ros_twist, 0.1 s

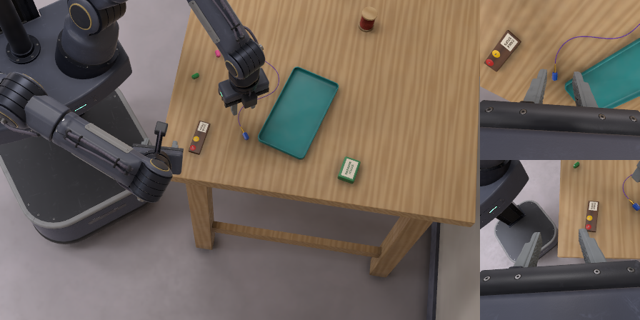R 449 171 954, -60 33 -73, 55 83 -8, 54. L 430 403 893, 0 0 -100, 12 99 0, 37. Camera 1112 -21 2438, -33 21 -92, 50 87 1

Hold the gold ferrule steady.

right_twist: {linear: {x: 0.022, y: 0.109, z: -0.042}, angular: {x: 0.20, y: 0.83, z: -0.62}}
right_gripper: {position: 0.050}
left_twist: {linear: {x: 0.056, y: -0.034, z: -0.135}, angular: {x: 0.00, y: 0.00, z: 0.00}}
left_gripper: {position: 0.037}
